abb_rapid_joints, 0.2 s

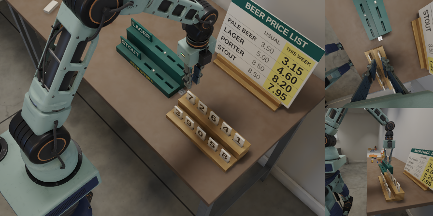R joints 2 27 -3 103 1 49 -89, 511 -41 174, 0 -1 -100, 99 -12 0, 20. Torso joints 438. Base. Camera -56 -502 1145, 37 39 -84, 74 -67 1
MoveAbsJ [2.2,27.3,-3.2,103.4,1.5,49.4,-89.2], vmax, fine, tool0;
g_MoveTo 20.2;
Set_torso [437.9];
Set_base [0.0,0.0,0.0];

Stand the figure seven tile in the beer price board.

MoveAbsJ [3.8,30.0,-1.3,104.8,1.2,44.9,-94.6], vmax, fine, tool0;
